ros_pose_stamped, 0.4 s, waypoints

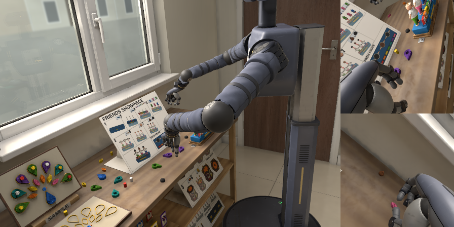R 557 -351 859, 0 0 -100, 94 -34 0, 5, tips 17 32 106, 18 62 108, 6 43 74, -10 40 66, -21 39 60. L 457 161 821, 0 -1 -100, -36 93 -1, 30, tips 15 -24 125, 24 -69 125, 6 -70 125, -10 -40 66, -21 -39 60. Base. Camera 210 1237 1443, 21 -91 -36, -98 -19 -10
right_pose: {position: {x: 0.5566, y: -0.3513, z: 0.8587}, orientation: {x: 0.819, y: 0.573, z: -0.001, w: 0.001}}
right_gripper: {position: 0.0052}
right_thumb: {thumb_x: 0.0174, thumb_y: 0.0323, thumb_z: 0.1062}
right_index: {index_x: 0.0179, index_y: 0.0618, index_z: 0.1076}
right_middle: {middle_x: 0.0064, middle_y: 0.0433, middle_z: 0.0740}
right_ring: {ring_x: -0.0095, ring_y: 0.0401, ring_z: 0.0658}
right_little: {little_x: -0.0213, little_y: 0.0387, little_z: 0.0598}
left_pose: {position: {x: 0.4569, y: 0.1605, z: 0.8210}, orientation: {x: -0.181, y: 0.984, z: -0.005, w: 0.001}}
left_gripper: {position: 0.0304}
left_thumb: {thumb_x: 0.0145, thumb_y: -0.0241, thumb_z: 0.1247}
left_index: {index_x: 0.0242, index_y: -0.0695, index_z: 0.1251}
left_middle: {middle_x: 0.0063, middle_y: -0.0696, middle_z: 0.1251}
left_ring: {ring_x: -0.0101, ring_y: -0.0402, ring_z: 0.0658}
left_little: {little_x: -0.0214, little_y: -0.0394, little_z: 0.0597}
base: {forward: 0.0000, left: 0.0000, turn_left: 0.000}

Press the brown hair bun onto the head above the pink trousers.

right_pose: {position: {x: 0.6471, y: -0.3617, z: 0.8114}, orientation: {x: 0.848, y: 0.529, z: -0.002, w: -0.002}}
right_gripper: {position: 0.0192}
right_thumb: {thumb_x: 0.0174, thumb_y: 0.0230, thumb_z: 0.1069}
right_index: {index_x: 0.0170, index_y: 0.0708, index_z: 0.1076}
right_middle: {middle_x: 0.0063, middle_y: 0.0427, middle_z: 0.0733}
right_ring: {ring_x: -0.0097, ring_y: 0.0404, ring_z: 0.0661}
right_little: {little_x: -0.0211, little_y: 0.0388, little_z: 0.0599}
left_pose: {position: {x: 0.4934, y: 0.2391, z: 0.8017}, orientation: {x: -0.146, y: 0.989, z: -0.004, w: 0.002}}
left_gripper: {position: 0.0326}
left_thumb: {thumb_x: 0.0145, thumb_y: -0.0231, thumb_z: 0.1247}
left_index: {index_x: 0.0242, index_y: -0.0711, index_z: 0.1251}
left_middle: {middle_x: 0.0063, middle_y: -0.0704, middle_z: 0.1251}
left_ring: {ring_x: -0.0101, ring_y: -0.0402, ring_z: 0.0659}
left_little: {little_x: -0.0207, little_y: -0.0393, little_z: 0.0589}
